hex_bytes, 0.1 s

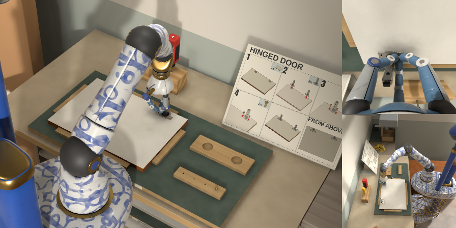R 16 1348 1485, -1 100 0, -47 0 88, 4, tips 0 -10 146, 9 5 146, -9 5 146. Base. Camera 1411, 3 68 73, 100 -4 0

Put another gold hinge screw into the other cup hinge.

8008007F1800800800FFF800800800800800800800800800800800800
